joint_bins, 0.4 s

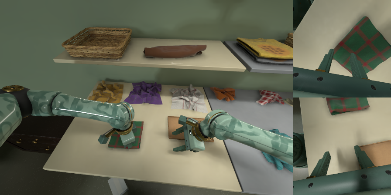R joints 51 50 -70 125 86 -74 -4, 360 -99 914, 7 50 -86, 100 1 9, 60. L joints 79 34 -102 118 94 -93 56, 353 116 884, 0 0 -100, 86 51 0, 40. Torso joints 368. Base. Head 6 46. Camera 136 8 1406, 69 7 -72, 10 -100 0

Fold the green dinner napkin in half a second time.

128 128 128 128 128 128 128 140 130 106 125 120 132 125 190 117 128 128 128 128 128 128
